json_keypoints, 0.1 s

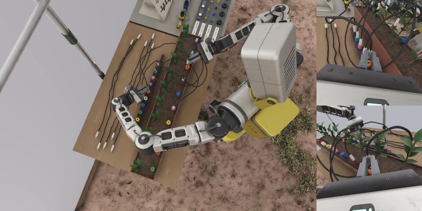R 390 13 177, 32 85 -41, 94 -35 0, 10. L 445 290 112, 0 -89 -45, -100 0 0, 10. Base. Camera 161 442 1135, 15 -13 -98, -65 -76 0
{"right": {"points": [351.5, -89.4, 226.0, 375.4, 18.4, 176.7, 403.7, 7.9, 176.8]}, "left": {"points": [445.2, 397.6, 166.2, 430.3, 290.4, 112.4, 460.5, 290.4, 112.4]}, "base": [0.0, 0.0, 0.000]}

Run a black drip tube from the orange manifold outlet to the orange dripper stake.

{"right": {"points": [351.6, -89.4, 225.9, 380.2, 16.7, 176.7, 399.0, 9.8, 176.7]}, "left": {"points": [445.3, 397.6, 166.2, 435.5, 290.3, 112.4, 455.5, 290.4, 112.4]}}
